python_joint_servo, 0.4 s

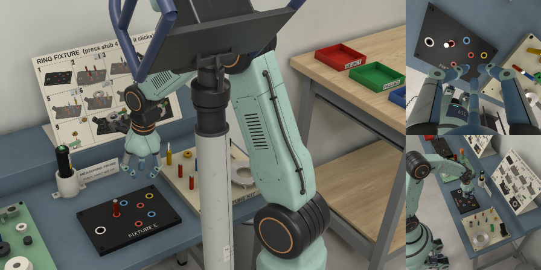R joints -16 13 115 -4 38 107, 425 122 120, 11 3 -99, 3 -100 -3, 23, tips 0 -20 146, 17 8 146, -17 12 146. Torso joints 276. Base. Camera -555 562 978, 69 -45 -57, -53 -85 2
arm.servo_j([-0.277, 0.228, 2.002, -0.064, 0.662, 1.861])
arm.gripper.move(0.023)
arm.move_thumb(0.000, -0.020, 0.146)
arm.move_index(0.017, 0.008, 0.146)
arm.move_middle(-0.017, 0.012, 0.146)
torso.move(0.276)
base.move(0.000, 0.000, 0.000)

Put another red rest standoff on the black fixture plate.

arm.servo_j([-0.049, 0.199, 2.048, 0.016, 0.675, 0.727])
arm.gripper.move(0.026)
arm.move_thumb(0.000, -0.021, 0.147)
arm.move_index(0.018, 0.010, 0.147)
arm.move_middle(-0.018, 0.011, 0.146)
